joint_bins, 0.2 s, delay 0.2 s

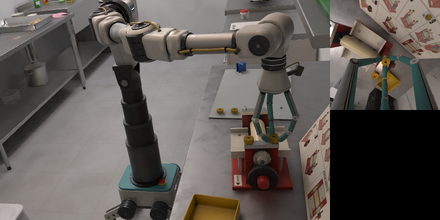R joints 95 55 -86 35 -95 96 -118, 621 -596 173, 0 0 -100, 14 -99 0, 20, tips 0 -15 199, 16 9 199, -15 8 199. Torso joints 386. Base. Camera 590 -1459 727, -26 85 -46, 97 22 -13

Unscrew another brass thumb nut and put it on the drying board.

128 127 128 127 127 128 121 11 128 118 131 141 137 133 113 133 133 128 128 128 128
